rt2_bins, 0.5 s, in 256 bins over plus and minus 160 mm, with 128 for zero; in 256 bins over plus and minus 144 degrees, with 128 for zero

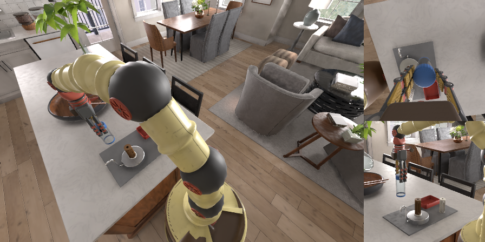R 613 116 277, 0 0 -100, 98 -19 0, 56. Camera 30 137 836, 43 -47 -77, -73 -68 0

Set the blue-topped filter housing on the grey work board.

0 132 129 49 128 128 111 165
